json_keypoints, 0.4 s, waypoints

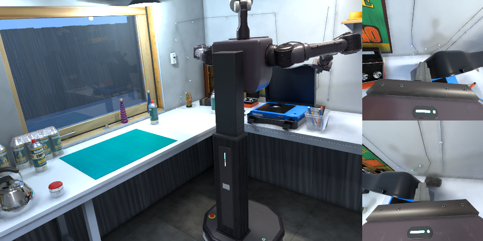R 688 -218 333, 72 38 -58, 28 -92 -26, 0. L 697 181 332, 69 -43 -58, -34 -90 26, 0. Base. Camera -1325 -769 678, 70 65 -31, 66 -75 -9
{"right": {"points": [601.0, -263.2, 402.8, 684.8, -208.3, 335.9, 690.3, -226.8, 330.7]}, "left": {"points": [613.7, 232.1, 402.0, 693.2, 171.9, 334.6, 700.0, 189.9, 329.4]}, "base": [0.0, 0.0, 0.000]}

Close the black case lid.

{"right": {"points": [513.9, -251.2, 394.0, 588.5, -197.6, 316.1, 593.3, -216.3, 310.4]}, "left": {"points": [526.4, 226.4, 392.2, 597.1, 167.9, 314.3, 603.0, 186.1, 308.5]}, "base": [-0.1, 0.1, 0.000]}
